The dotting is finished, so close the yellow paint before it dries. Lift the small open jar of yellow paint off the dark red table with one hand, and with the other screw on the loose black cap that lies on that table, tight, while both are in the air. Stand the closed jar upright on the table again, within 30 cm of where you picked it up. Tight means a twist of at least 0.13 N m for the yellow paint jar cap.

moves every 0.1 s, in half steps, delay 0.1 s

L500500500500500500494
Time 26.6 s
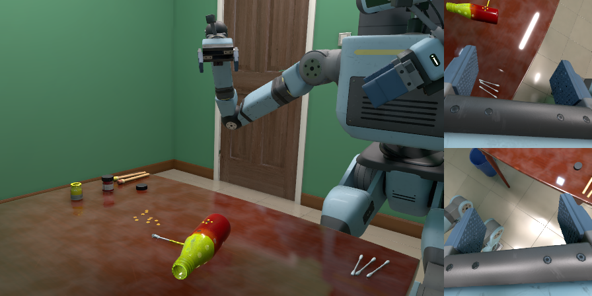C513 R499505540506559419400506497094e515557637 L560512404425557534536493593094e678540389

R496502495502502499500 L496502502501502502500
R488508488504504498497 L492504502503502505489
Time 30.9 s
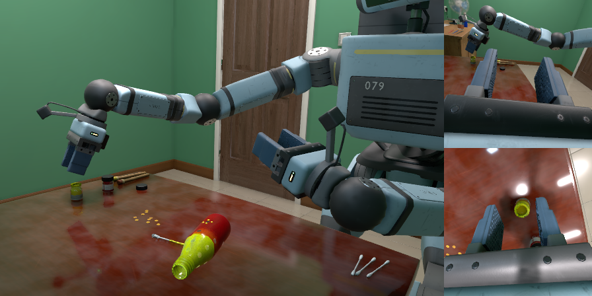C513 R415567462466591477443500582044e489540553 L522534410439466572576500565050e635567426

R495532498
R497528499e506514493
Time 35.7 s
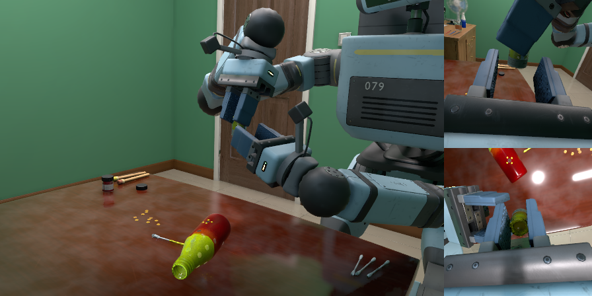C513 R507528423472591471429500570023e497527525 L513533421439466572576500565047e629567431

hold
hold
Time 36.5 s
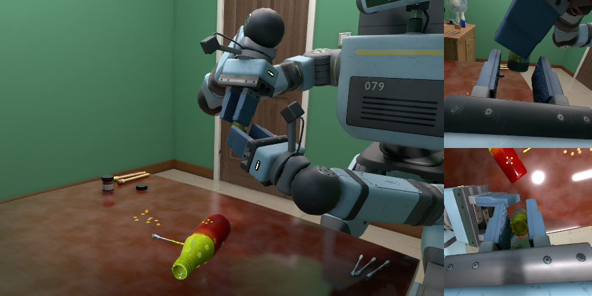C513 R507528423471591471429500570023e497527525 L509534425439466572576500565042e627566433

L488502517
L493500510500500500497
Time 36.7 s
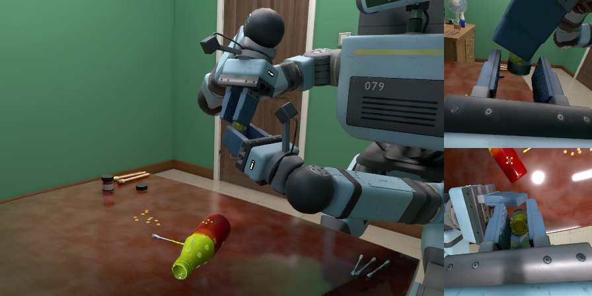C513 R507528423471591471429500570023e497527525 L508534427439466572576500565042e626566434

L497500503
L498500501500500500497
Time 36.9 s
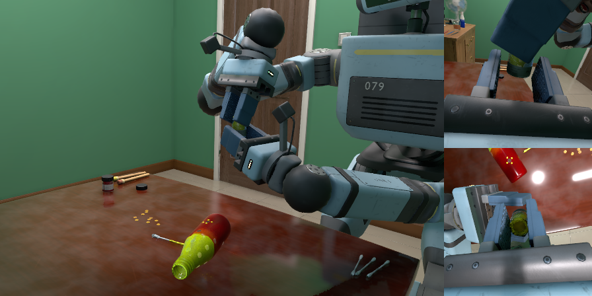C513 R507528423471591471429500570023e497527525 L507534428439466572576500565039e626566434

hold
L500500500500500500495
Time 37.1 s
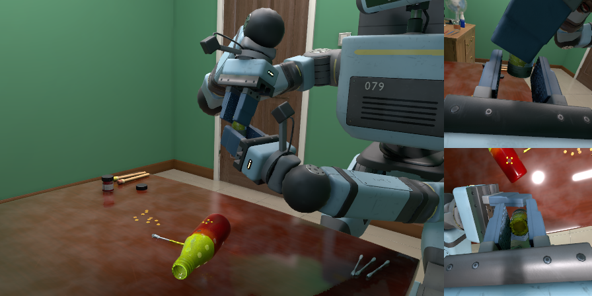C513 R507528423471591471429500570023e497527525 L507534428439466572576500565039e626566434

hold
L500500500500500500495
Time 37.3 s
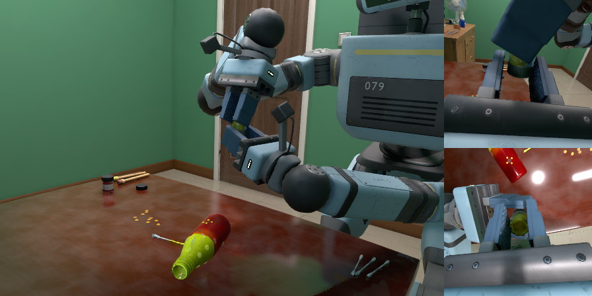C513 R507528423471591471429500570023e497527525 L507534428439466572576500565034e626566434

hold
L500500500500500500495
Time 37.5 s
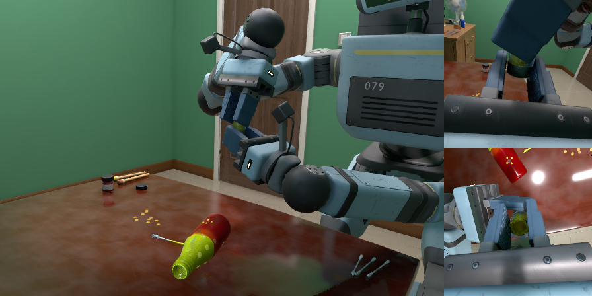C513 R507528423471591471429500570023e497527525 L507534428439466572576500565029e626566434

hold
L500500500500500500495
